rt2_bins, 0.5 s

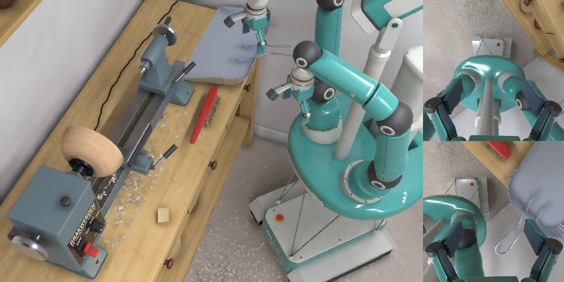R 280 -338 290, 0 0 -100, 0 -100 0, 96. L 303 -17 302, 0 0 -100, 0 -100 0, 96. Camera 891 711 1440, -23 -52 -82, -91 41 -1

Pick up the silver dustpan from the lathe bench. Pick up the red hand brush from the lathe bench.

0 128 128 92 128 128 128 0 129 128 92 128 128 128 0
